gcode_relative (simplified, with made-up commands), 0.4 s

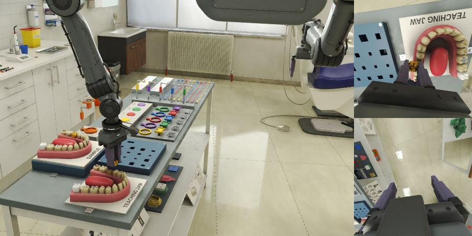R 605 -213 305, 0 0 -100, 0 -100 0, 94. L 11 449 75, 0 0 -100, -95 30 0, 24. Base. Camera -1032 -28 690, 91 22 -37, 24 -97 3

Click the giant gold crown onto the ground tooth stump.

T2 G91 G1 X-14.4 Y6.6 Z0.8 A-0.1 B0.1 C4.1 S0.2
